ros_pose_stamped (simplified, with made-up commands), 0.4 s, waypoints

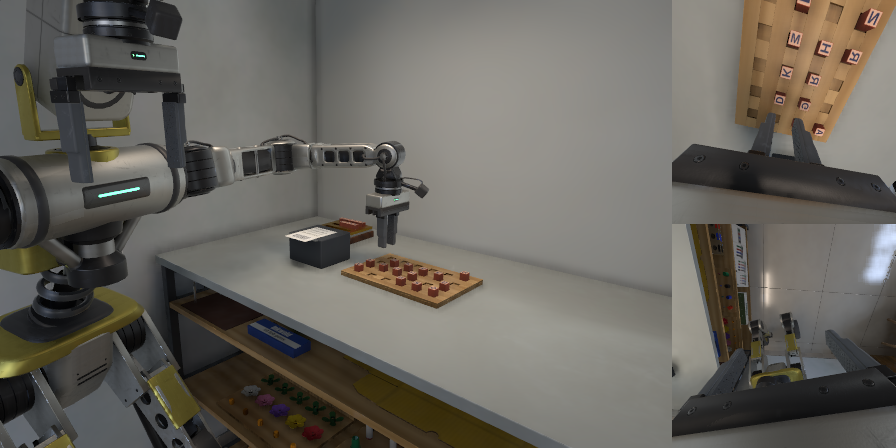R 313 -135 336, 0 0 -100, 0 -100 0, 110. L 356 538 75, -1 0 -100, -31 -95 0, 25. Base. Camera 724 -478 396, -43 87 -25, 89 45 0
right_pose: {position: {x: 0.3128, y: -0.1350, z: 0.3362}, orientation: {x: -1.000, y: 0.000, z: -0.001, w: 0.001}}
right_gripper: {position: 0.1100}
left_pose: {position: {x: 0.3556, y: 0.5378, z: 0.0753}, orientation: {x: -0.988, y: 0.155, z: 0.003, w: 0.002}}
left_gripper: {position: 0.0247}
base: {forward: 0.0000, left: 0.0000, turn_left: 0.000}

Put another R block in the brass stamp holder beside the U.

right_pose: {position: {x: 0.3128, y: -0.1353, z: 0.3363}, orientation: {x: -1.000, y: 0.000, z: 0.000, w: 0.001}}
left_pose: {position: {x: 0.4021, y: 0.4919, z: 0.0604}, orientation: {x: -0.987, y: 0.159, z: -0.002, w: -0.001}}
